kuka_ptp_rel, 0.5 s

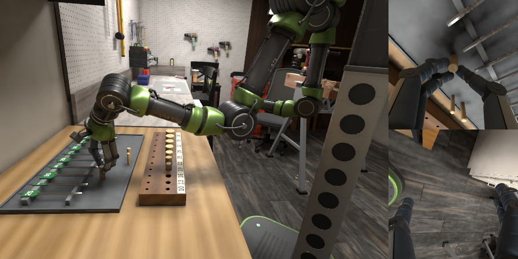R joints 5 -10 101 12 -106 19, 416 -229 691, 37 -5 -93, 84 -41 36, 126, tips 0 -75 146, 12 74 147, -12 74 147. L joints 52 17 93 30 -82 133, 444 605 844, 0 0 -100, 100 4 0, 5, tips 0 12 145, 12 -14 147, -12 -5 145. Torso joints 594. Base. Camera -89 927 1177, 53 -78 -34, -81 -58 6

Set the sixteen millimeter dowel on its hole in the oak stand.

R: PTP_REL {A1 0.03, A2 -0.04, A3 0.05, A4 0.00, A5 -0.01, A6 -0.03}
L: PTP_REL {A1 1.62, A2 -4.31, A3 13.00, A4 -0.48, A5 -8.33, A6 3.73}
L: GRIP(0.0)
L: SET_thumb({thumb_x 0.0, thumb_y 1.4, thumb_z 0.4})
L: SET_index({index_x 0.0, index_y 2.2, index_z -0.5})
